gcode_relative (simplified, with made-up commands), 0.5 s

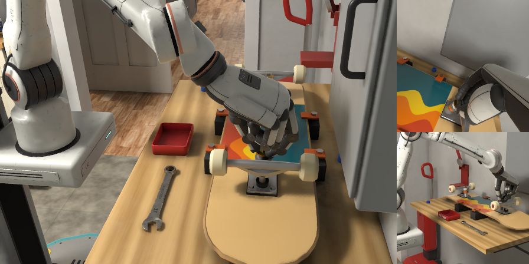R 639 -198 140, 6 20 -98, 100 -5 5, 7, tips 22 53 176, 34 80 177, 8 83 178, -14 58 83, -30 58 75. Base. Camera 647 -902 573, -16 85 -50, 99 16 -4

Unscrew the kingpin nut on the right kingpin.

G91 G1 X1.1 Y-1.3 Z-0.2 A-2.8 B-7.5 C37.0 S0.0
M100 (thumb) -0.4 -2.2 1.0
M100 (index) 0.4 2.3 0.9
M100 (middle) -0.2 0.8 0.9
M100 (ring) -1.1 1.9 -1.8
M100 (little) -0.8 1.5 -2.9
